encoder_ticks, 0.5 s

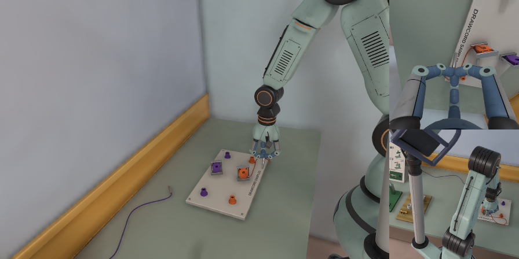R joints -9 15 133 -6 21 1, 342 52 909, 6 -1 -100, 97 23 5, 0, tips 0 -7 133, 6 5 133, -6 4 134. Torso joints 283. Base. Camera -137 689 1460, 72 -51 -47, -62 -78 -10
1946,2222,3564,1980,2289,2063,0,0,-7,133,6,5,133,-6,4,134,283,0,0,2048

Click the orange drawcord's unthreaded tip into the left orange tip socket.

1783,2226,3577,1852,2265,2111,7,0,8,121,-12,-6,116,12,-7,116,283,0,0,2048
